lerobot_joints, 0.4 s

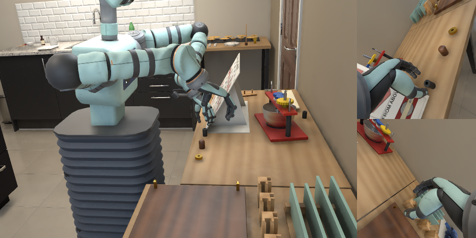R joints 34 104 -23 119 106 -62 43, 450 -369 252, 0 0 -100, 98 20 0, 46, tips 12 10 105, 20 68 106, 5 69 105. L joints 95 47 -111 131 45 -68 121, 376 55 65, 0 0 -100, -87 50 0, 37, tips 13 -14 105, 20 -64 105, 6 -65 105. Torso joints 264. Base. Camera 488 -1271 605, -15 92 -36, 99 14 -7
{"right_j1.pos": 34.3, "right_j2.pos": 104.1, "right_j3.pos": -23.4, "right_j4.pos": 118.7, "right_j5.pos": 105.6, "right_j6.pos": -61.6, "right_j7.pos": 43.2, "right_grip.pos": 57, "right_thumb_x.pos": 12.3, "right_thumb_y.pos": 9.9, "right_thumb_z.pos": 104.5, "right_index_x.pos": 20.2, "right_index_y.pos": 68.5, "right_index_z.pos": 105.6, "right_middle_x.pos": 5.5, "right_middle_y.pos": 68.6, "right_middle_z.pos": 105.1, "left_j1.pos": 95.4, "left_j2.pos": 47.0, "left_j3.pos": -110.9, "left_j4.pos": 131.4, "left_j5.pos": 44.9, "left_j6.pos": -68.0, "left_j7.pos": 120.6, "left_grip.pos": 46, "left_thumb_x.pos": 12.6, "left_thumb_y.pos": -14.4, "left_thumb_z.pos": 104.5, "left_index_x.pos": 20.3, "left_index_y.pos": -64.3, "left_index_z.pos": 105.2, "left_middle_x.pos": 5.6, "left_middle_y.pos": -64.5, "left_middle_z.pos": 105.2, "t1.pos": 263.6, "forward.pos": 0.0, "left.pos": 0.0, "turn_left.pos": 0.0}

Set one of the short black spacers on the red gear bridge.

{"right_j1.pos": 34.3, "right_j2.pos": 104.1, "right_j3.pos": -23.4, "right_j4.pos": 118.7, "right_j5.pos": 105.6, "right_j6.pos": -61.6, "right_j7.pos": 43.1, "right_grip.pos": 58, "right_thumb_x.pos": 12.4, "right_thumb_y.pos": 9.6, "right_thumb_z.pos": 104.5, "right_index_x.pos": 20.2, "right_index_y.pos": 68.7, "right_index_z.pos": 105.6, "right_middle_x.pos": 5.4, "right_middle_y.pos": 67.9, "right_middle_z.pos": 105.1, "left_j1.pos": 95.4, "left_j2.pos": 47.0, "left_j3.pos": -110.9, "left_j4.pos": 131.0, "left_j5.pos": 44.8, "left_j6.pos": -67.6, "left_j7.pos": 120.2, "left_grip.pos": 47, "left_thumb_x.pos": 12.7, "left_thumb_y.pos": -14.3, "left_thumb_z.pos": 104.5, "left_index_x.pos": 20.3, "left_index_y.pos": -65.0, "left_index_z.pos": 105.2, "left_middle_x.pos": 5.6, "left_middle_y.pos": -64.6, "left_middle_z.pos": 105.1, "t1.pos": 263.6, "forward.pos": 0.0, "left.pos": -0.1, "turn_left.pos": 0.0}
